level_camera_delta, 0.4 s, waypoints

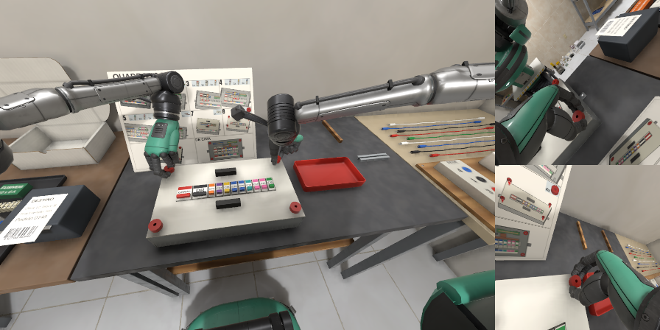R 97 349 372, -1 100 0, 45 0 90, 19, tips 14 30 124, 24 63 125, 6 64 124, -10 40 63, -22 39 58. L -222 351 325, 1 100 -1, 13 1 99, 16, tips 18 -31 123, 23 -61 125, 7 -65 125, -10 -43 56, -22 -42 51. Base. Head -9 38. Camera 426, 2 72 70, 100 -2 0

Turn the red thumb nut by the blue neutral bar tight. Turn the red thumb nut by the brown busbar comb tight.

R501500500501509500484t504530487i498484494m500489495r500500496l501501497 L502501499500501500485t489471487i498510497m499514495r500500500l500500500 B500500500 E500500
